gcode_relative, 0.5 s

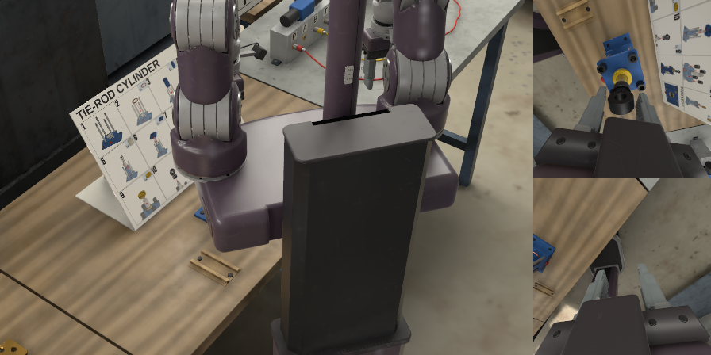R 328 -248 278, -1 1 -100, 1 -100 -1, 48. L 312 104 256, 0 -1 -100, 99 17 0, 47. Base. Camera -1011 384 1321, 71 -20 -67, -27 -96 0

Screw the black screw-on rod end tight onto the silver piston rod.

T2 G91 G1 X0.0 Y-0.3 Z0.5 A0.1 B0.2 C9.8 S25.6
